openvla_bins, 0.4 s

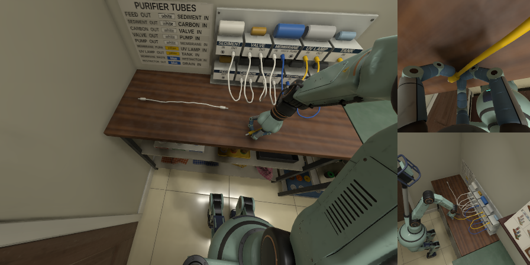R 258 13 630, -23 52 82, 41 82 -40, 8, tips 0 -25 132, 5 -2 131, -6 -1 131. Base. Head 6 60. Camera 565, 0 -50 -87

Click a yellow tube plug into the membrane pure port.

126 87 86 122 154 194 29 128 130 126 126 126 124 130 127 125 128 128 128 128 128
